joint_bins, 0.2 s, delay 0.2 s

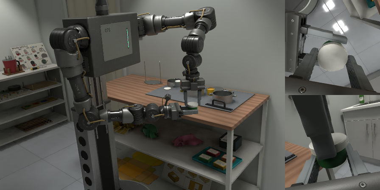R joints -1 -5 -46 91 9 -4 -5, 475 136 924, 80 60 -1, 60 -80 0, 45. L joints 97 17 -115 108 -66 -1 127, 468 130 960, 0 -1 -100, 79 61 0, 53. Torso joints 826. Base. Camera 1043 -1014 1438, -58 75 -32, 80 59 -7

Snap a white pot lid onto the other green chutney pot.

128 128 128 128 128 128 128 91 129 128 128 128 127 129 128 95 128 128 128 128
